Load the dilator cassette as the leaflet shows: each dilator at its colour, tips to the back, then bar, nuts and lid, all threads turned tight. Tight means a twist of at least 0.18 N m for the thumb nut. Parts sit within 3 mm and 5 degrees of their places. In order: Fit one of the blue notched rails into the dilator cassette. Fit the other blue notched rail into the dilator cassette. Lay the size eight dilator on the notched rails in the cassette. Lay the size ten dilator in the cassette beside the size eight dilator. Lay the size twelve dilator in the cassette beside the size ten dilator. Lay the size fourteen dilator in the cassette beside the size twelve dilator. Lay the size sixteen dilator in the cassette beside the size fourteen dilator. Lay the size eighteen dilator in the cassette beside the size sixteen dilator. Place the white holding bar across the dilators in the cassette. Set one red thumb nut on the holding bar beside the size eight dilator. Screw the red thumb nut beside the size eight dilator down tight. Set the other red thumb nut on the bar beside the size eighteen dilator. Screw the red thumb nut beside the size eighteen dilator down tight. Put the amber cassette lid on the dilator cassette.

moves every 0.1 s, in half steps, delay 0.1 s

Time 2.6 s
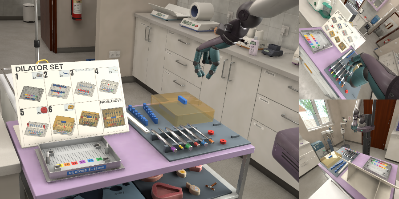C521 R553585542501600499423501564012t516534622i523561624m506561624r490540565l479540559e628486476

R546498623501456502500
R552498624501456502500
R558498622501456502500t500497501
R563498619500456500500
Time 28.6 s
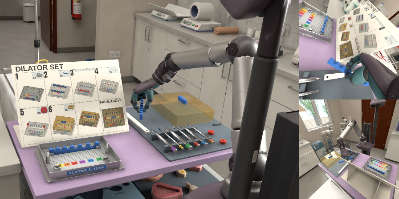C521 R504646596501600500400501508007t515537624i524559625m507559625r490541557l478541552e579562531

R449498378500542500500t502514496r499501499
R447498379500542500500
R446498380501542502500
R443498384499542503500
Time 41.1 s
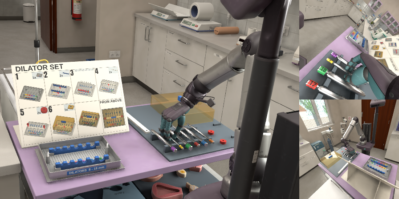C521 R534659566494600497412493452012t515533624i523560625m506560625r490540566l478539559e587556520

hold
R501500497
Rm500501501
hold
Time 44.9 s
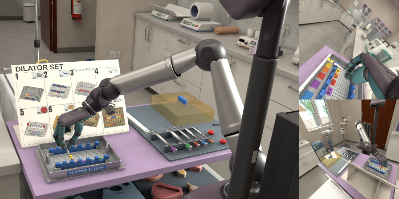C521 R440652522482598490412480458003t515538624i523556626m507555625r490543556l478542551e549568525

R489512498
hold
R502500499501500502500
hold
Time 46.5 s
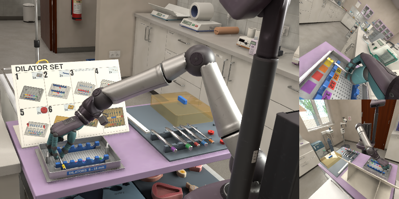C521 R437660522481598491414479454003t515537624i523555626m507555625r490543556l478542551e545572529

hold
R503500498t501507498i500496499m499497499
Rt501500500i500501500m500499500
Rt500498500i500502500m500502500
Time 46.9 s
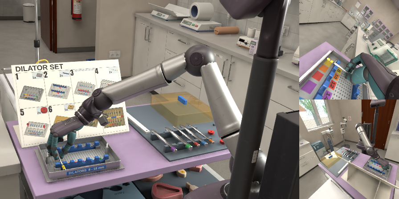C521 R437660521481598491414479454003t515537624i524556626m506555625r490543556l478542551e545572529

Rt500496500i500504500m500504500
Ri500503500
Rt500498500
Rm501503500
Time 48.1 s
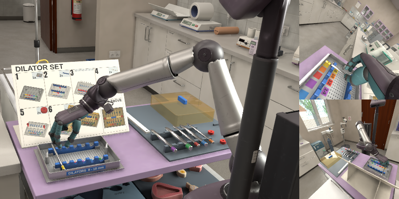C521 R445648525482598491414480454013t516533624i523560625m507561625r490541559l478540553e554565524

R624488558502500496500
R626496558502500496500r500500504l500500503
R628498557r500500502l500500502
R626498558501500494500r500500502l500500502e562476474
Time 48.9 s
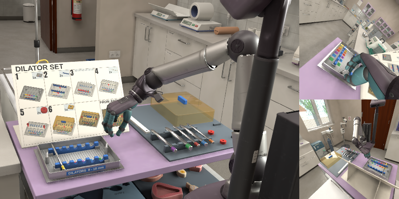C521 R487646545486599493413484453012t515533624i524561625m506560625r490541565l478539559e577556517

R626500558
R628500557501500494500
R626498558502500496500
R626498558502500496500
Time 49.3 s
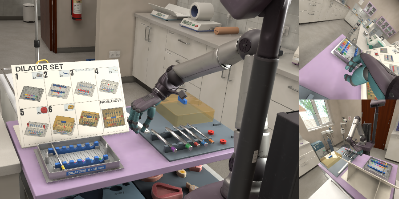C521 R509646555488599494413487453013t515533624i524561625m506560625r490541566l478539559e583554514

R625498557502500496500
R625500557501500494500
R626500558501500494500
R625500557501500494500
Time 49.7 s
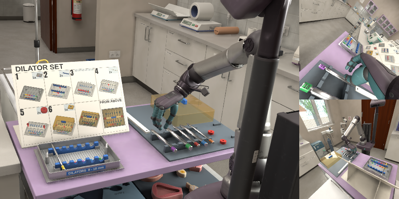C521 R530646566490599495412489453013t515533624i524561625m506560625r490541566l478539559e587554514

R626498558
R624502555501498494500
R618504552
R604510547502500496500
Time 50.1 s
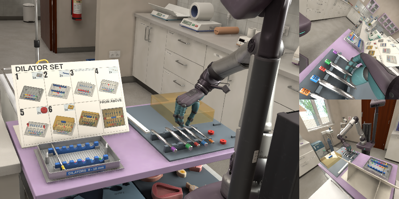C521 R551647576492600496412491453013t515533624i524561625m506560625r490541566l478539559e591556518

R587514539
R564520528501500497500
R540522517
R520520509
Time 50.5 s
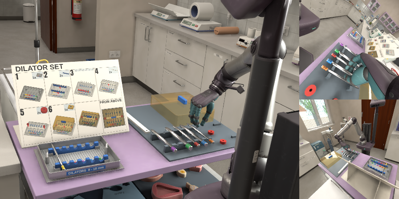C521 R564650582493600496412492453013t515533624i524561625m506560625r490541566l478539559e595558523

R508512502502500499500
hold
R501500497
hold
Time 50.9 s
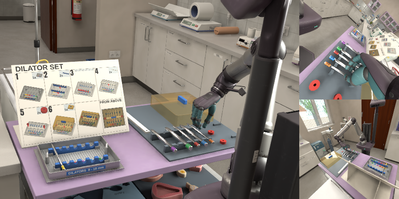C521 R565651582494600497412493453013t515533624i524561625m506560625r490541566l478539559e595559524

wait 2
R499510498
R499522498
R499530498
R499532498
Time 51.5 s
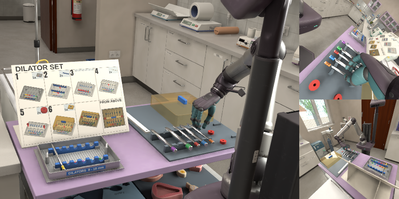C521 R564654582494600497412493453013t515533624i524561625m506560625r490541566l478539559e595559526

R501526497
R501522497
hold
hold
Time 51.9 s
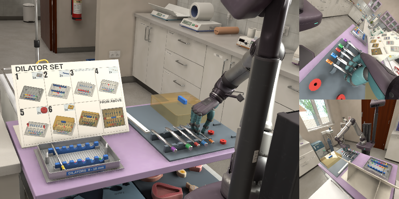C521 R564658582494600497412493453013t515533624i524561625m506560625r490541566l478539559e596561527

hold
Rm500501501
hold
Rt500505500i500496501m500496501
hold
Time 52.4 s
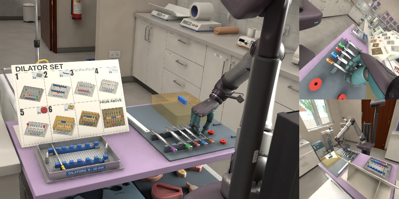C521 R564659582494600497412493453012t515533624i524561625m506560625r490541566l478539559e596561528

Rt500505500i500495500m500495500
Rt500499499i500493499m500499499
Rt501505499i500497499m500497499
Rt501511496i499495498m500495497r500500498l501500498
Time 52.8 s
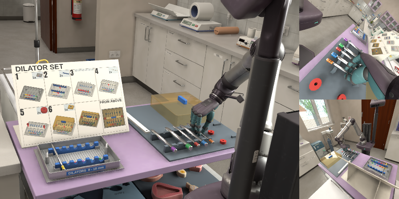C521 R564659582494600497412493453008t515534625i524557626m506557626r490541566l478539559e596561527

R502500499t502517495i498494497m500493497r500500497
Ri498493497m499493496l501500497
R502496499r500500497
R501480497r500500497l500500498
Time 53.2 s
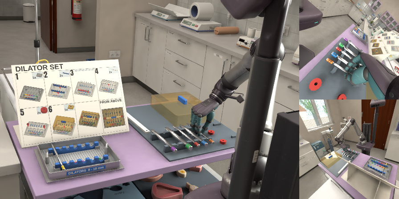C521 R564659582494600497412493453005t515537624i524557625m506557625r490541563l479539557e596561528

R498460497l500500498
R483440489i499492497r500500497l500500498
R462432479
R429444465498500501500m500493497r500501497l500501498
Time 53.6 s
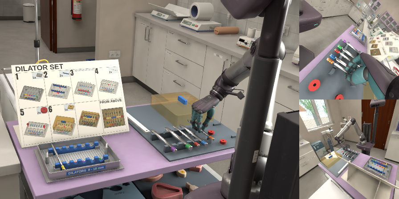C521 R563652582494600497412493453005t515537624i524557625m506557625r490540560l479540554e594558523

R402464452498502504500
R385484444
R380494440498502504500t501515495r499501498l500501498
R379498438498502504500
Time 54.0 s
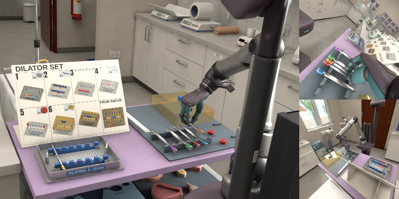C521 R546646574492600496412491454005t515537624i524557625m506557625r490541558l479541553e590555516

R379498438
R380498440499502506500
R380498440
R381498439499502506500
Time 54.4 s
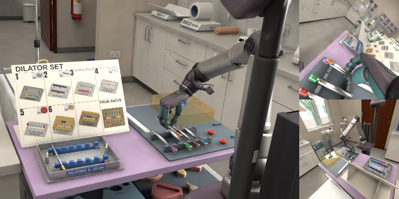C521 R525646563491599495412489454005t515537624i524557625m506557625r490542556l478541551e586554514

R381498439
R381498439499502506500
R381498442
R381498442497502507500
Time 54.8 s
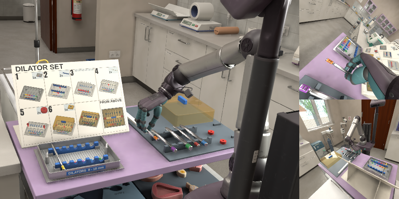C521 R504646553489599494412487455005t515537624i524557625m506557625r490542556l478541551e581554514

R381498442
R380498440497502507500
R380496440
R380496440499502506500
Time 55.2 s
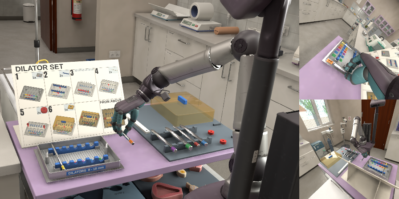C521 R483647543486599492412484456005t515537624i524557625m506557625r490542556l478541551e574557519

R382496441
R381498442499502506500e433522518
R382498441499502506500
R387500444
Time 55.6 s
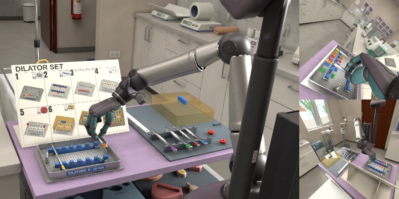C521 R465646534485598492412483457005t515537624i524557625m506557625r490542556l478541551e567559522

R398504450499502506500
R423518462
R449530473
R477536486
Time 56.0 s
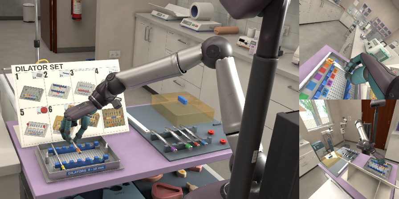C521 R445648525482598491412480458005t515537624i524557625m506557625r490542556l478541551e553565524

R491530494
R501520497
hold
hold
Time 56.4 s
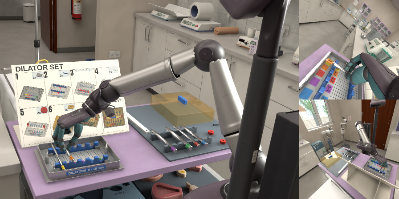C521 R442654524482598491412480458005t515537624i524557625m506557625r490542556l478541551e551567526

hold
hold
Rt503515495r500501499
R503496501
hold
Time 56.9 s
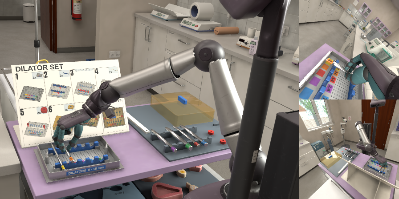C521 R443654524482598491412480458005t515537624i524557625m506557625r490542556l478541551e551567526

hold
R502502499498498501500
R501508497
R501510497
R501510497500498500500
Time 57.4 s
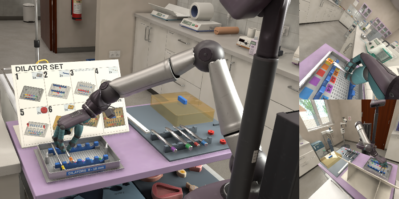C521 R442654524481598490412479457005t515537624i524557625m506557625r490543556l478541551e551568527

R501510497
R502514499
R502520499
R503522501
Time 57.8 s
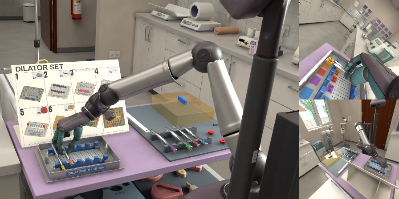C521 R442657523482598490412479457005t515537624i524557625m506557625r490543556l478541551e550569529

R502518499
hold
R503500498
hold
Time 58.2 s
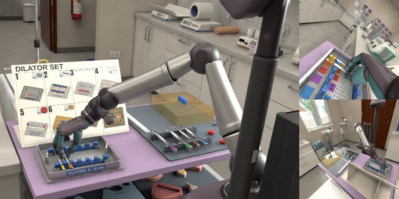C521 R442660523482598490412479457005t515537624i524557625m506557625r490543556l478541551e549570530

hold
Rt501512496i498494498m500495498
Rt500504499i499498500m500498500
Rt500499500i500501500m500501500
Rt500497500i501503500m500503500
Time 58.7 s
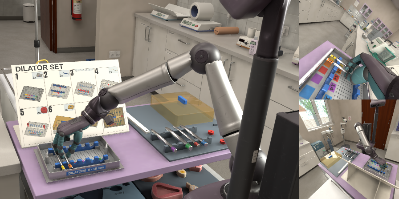C521 R442660523482598490412479457006t515536624i524557626m506557626r490543556l478541551e549570530

Rt500497500m500504500
Ri500503500m500503500
R503500501m500503500
Rm500503500
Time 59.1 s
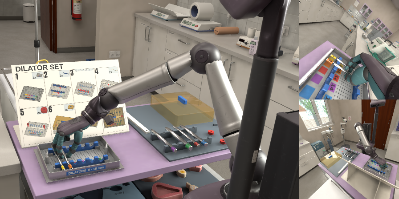C521 R442660523482598490412479457011t515533625i524560626m506559625r490543556l478541551e549570530

R503496501
R502480499m500503501
R504458499
R520436506m500501501r500499502l500499501
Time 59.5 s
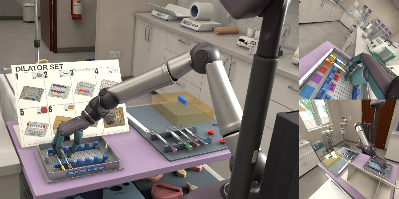C521 R442659523482598490412479457014t515533625i524561626m506562625r490543556l478541551e550569529

R543424518m500499500r500499504l500499503
R575438535501500497500r500498507e559460469
R603460548502498496500l501499506
R621482554501498494500l501500504
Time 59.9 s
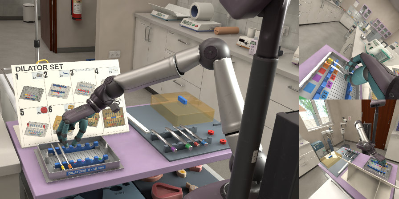C521 R448648526482598491412479457014t515533625i524561626m506561626r490541559l478540553e556564525

R628492557501498494500r500500502
R628498557501498494500r500500502l500500502
R627500556r500500502
R627500556502498496500r500500502
